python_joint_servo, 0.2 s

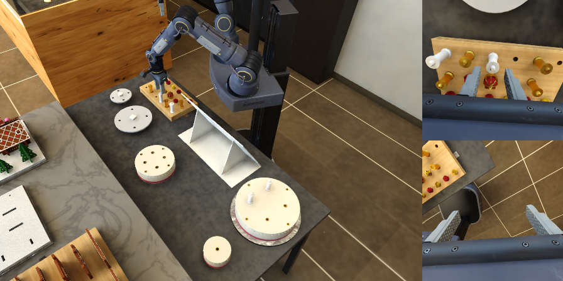R joints 23 5 1 93 -19 74 -18, 375 -425 392, 0 0 -100, 0 -100 0, 110. L joints -33 65 -5 86 -20 41 73, 458 -56 122, 0 1 -100, 44 -90 -1, 39. Torso joints 588. Base. Camera 499 1327 1235, -15 -65 -75, -97 23 0
right.servo_j([0.408, 0.091, 0.018, 1.630, -0.338, 1.299, -0.319])
right.gripper.move(0.110)
left.servo_j([-0.578, 1.132, -0.087, 1.506, -0.346, 0.720, 1.280])
left.gripper.move(0.039)
torso.move(0.588)
base.move(0.000, 0.000, 0.000)

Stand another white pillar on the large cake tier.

left.servo_j([-0.567, 1.198, -0.097, 1.488, -0.351, 0.664, 1.283])
